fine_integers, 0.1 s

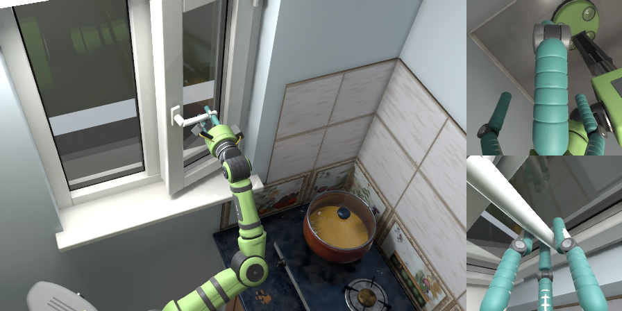R 547 -527 1580, 100 1 -9, 9 -17 98, 25. L 404 213 1440, 0 0 -100, 0 -100 0, 102. Camera -407 -132 2694, 55 -29 -78, -38 -92 7
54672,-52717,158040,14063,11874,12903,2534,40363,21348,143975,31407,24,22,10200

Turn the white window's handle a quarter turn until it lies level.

54737,-52933,161040,11579,12314,11757,30,40390,21359,143942,31405,24,14,10200
